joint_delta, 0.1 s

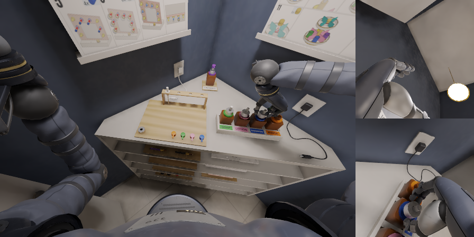R joints 117 58 -124 111 -100 106 -33, 458 -391 990, 0 0 -100, -17 -99 0, 36, tips 15 20 124, 24 72 125, 7 71 125, -10 43 56, -22 42 51. L joints 31 13 8 141 -27 1 108, 344 219 1435, 32 -63 70, 20 -68 -71, 96, tips 15 12 123, 21 -106 124, 4 -106 125, -13 -107 122, -28 -104 102. Torso joints 688. Camera 126 -3 1393, 62 -3 -78, -4 -100 0

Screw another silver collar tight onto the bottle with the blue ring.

R532580484602357421274501t500500500i500501500m500501500r500497505l500499503 L500501499501500498500500
